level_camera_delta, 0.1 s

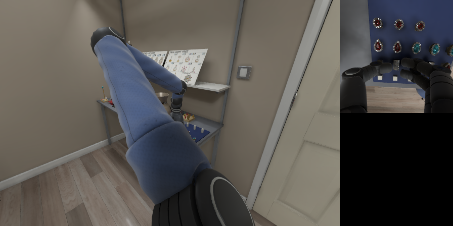R 45 510 819, 0 100 0, 72 0 -70, 18, tips 0 -21 159, 15 20 160, -15 20 160. Base. Head -72 22. Camera 1284, 0 39 92, 100 0 0

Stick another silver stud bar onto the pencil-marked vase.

R500500500500500500498t500503500i500498500m500498500 B500500500 E500500
